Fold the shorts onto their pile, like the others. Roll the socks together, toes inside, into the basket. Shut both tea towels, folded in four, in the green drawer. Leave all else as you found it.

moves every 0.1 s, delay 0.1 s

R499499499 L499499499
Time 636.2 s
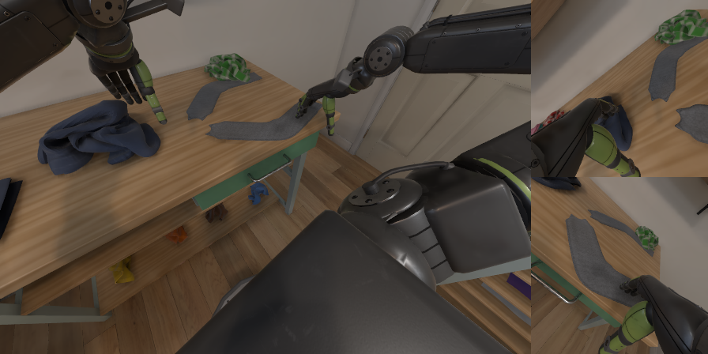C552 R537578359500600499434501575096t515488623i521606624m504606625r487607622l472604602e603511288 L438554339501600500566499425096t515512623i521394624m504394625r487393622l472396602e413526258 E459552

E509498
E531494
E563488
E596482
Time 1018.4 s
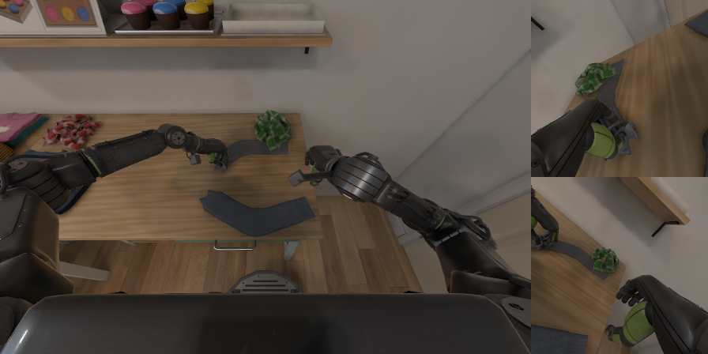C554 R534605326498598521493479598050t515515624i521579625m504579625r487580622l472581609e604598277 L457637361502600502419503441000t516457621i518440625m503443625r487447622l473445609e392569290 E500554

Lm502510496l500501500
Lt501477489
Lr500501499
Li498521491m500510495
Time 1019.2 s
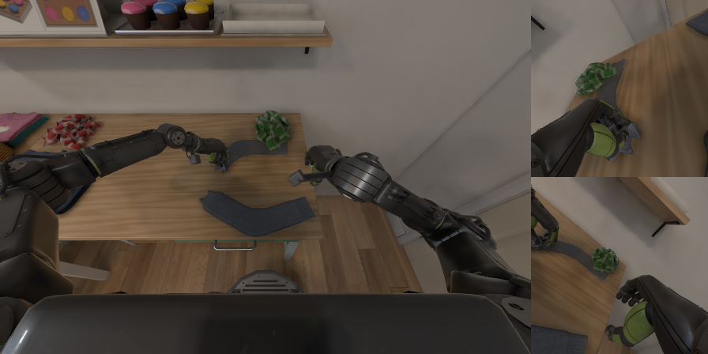C554 R534605326498598521493479598050t515515624i521579625m504579625r487580622l472581609e604598276 L457637361502600502419503441000t521457622i527441626m504443626r487449622l473447609e392569290 E500554

L500498499500500500500
L498496499l499501500
L496494499501500499500t501475487i499523490m500510495r500501500
L497490498501500498500l500501500
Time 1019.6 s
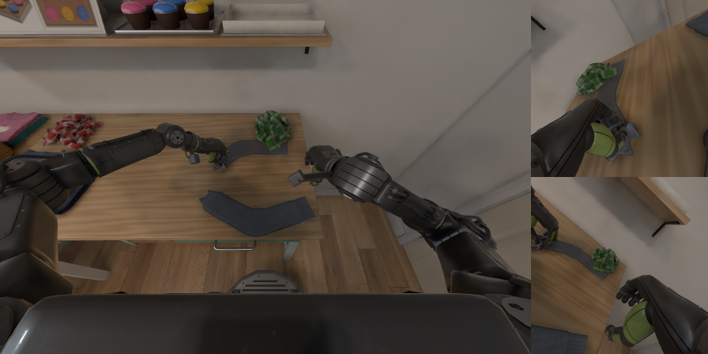C554 R534605326498598521493479598050t515515624i521579625m504579625r487580622l472581609e604598276 L456636361503600502419504441000t518457622i519440627m504444625r487450622l472448609e391569289 E500554

L497487499502500498500m501510495
L496485500502500497500
L495485501502500496500
L495485502503500496500
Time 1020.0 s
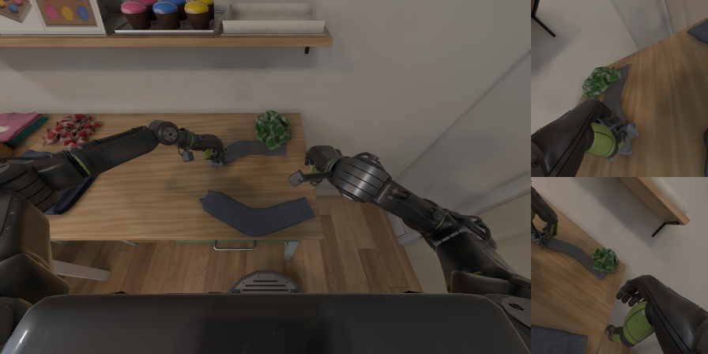C554 R534605326498598521493479598050t515515624i521579625m504579625r487580622l472581609e604598276 L455631361507600504420508441000t518457622i519440627m504444625r487451622l473449609e389568287 E500554

L495484502503500497500
L496485502503500497500
L496484502503500496500
L495485501503500496500
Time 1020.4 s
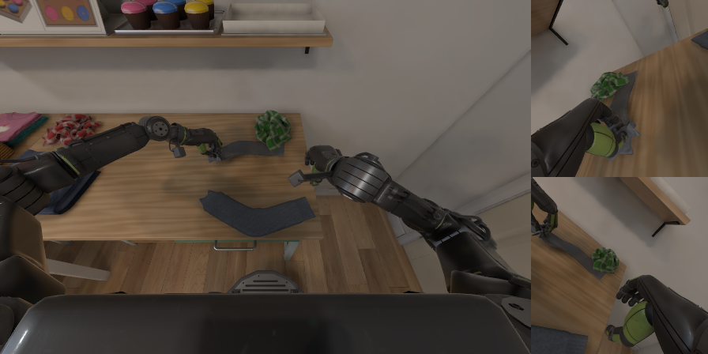C554 R534605326498598521493479598050t515515624i521579625m504579625r487580622l472581609e604598276 L453625363512599509420515442000t518457622i519440627m504444625r487451622l473449609e387567285 E500554

L495486501502500496500
L497492501501500498500
hold
L501499499
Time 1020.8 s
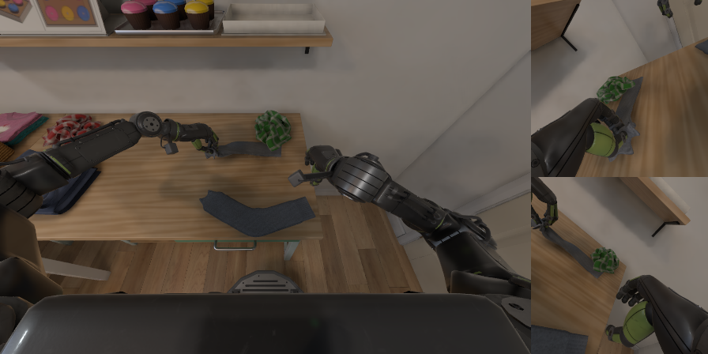C554 R534605326498598521493479598050t515515624i521579625m504579625r487580622l472581609e604598276 L451621364516598511421520442000t518457622i519440627m504444625r487451622l473449609e385567283 E500554

hold
hold
hold
L501499498
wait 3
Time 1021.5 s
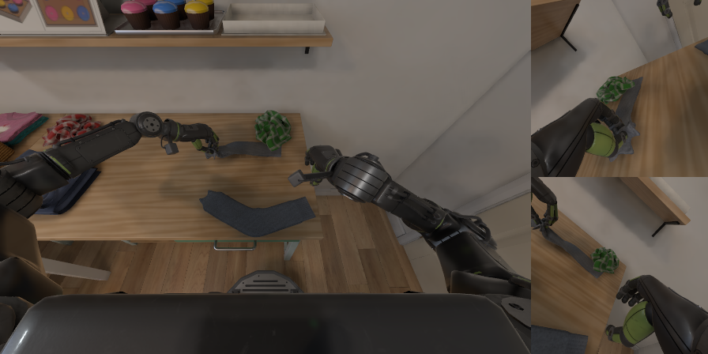C554 R534605326498598521493479598050t515515624i521579625m504579625r487580622l472581609e604598276 L451621364516598511421520442000t518457622i519440627m504444625r487451622l473449609e385567283 E500554

B499503499
B496512497
B492525493
B488537490
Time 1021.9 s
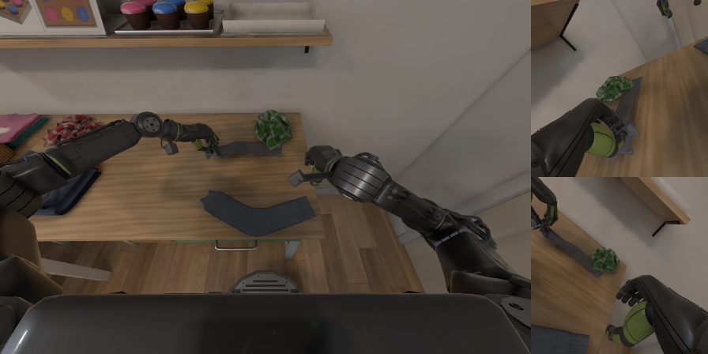C554 R534605326497598521493479598050t515515624i521579625m504579625r487580622l472581609e603597276 L451621363515598511421519442000t518457622i519440627m504444625r487451622l473449609e384567282 E500554

B485546488
B482552487
B481556485
B481557484
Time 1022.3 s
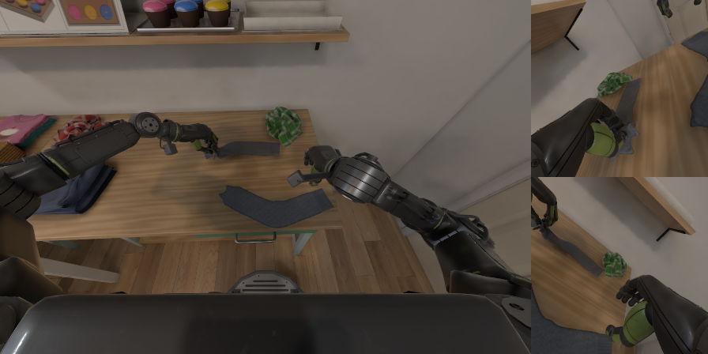C554 R534605326498598521493479597050t515515624i521579625m504579625r487580622l472581609e606598278 L451621363516598511421520442000t518457622i519440627m504444625r487451622l473449609e388567283 E500554

B482555485
B484550487
B486543488
B489534491
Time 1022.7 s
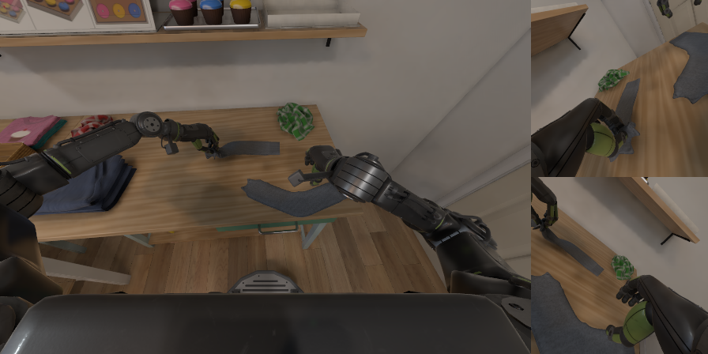C554 R535605326498598521493479597050t515515624i521579625m504579625r487580622l472581609e607598278 L452621364516598511421520442000t518457622i519440627m504444625r487451622l473449609e388567283 E500554

B493522494
B497510497
hold
hold
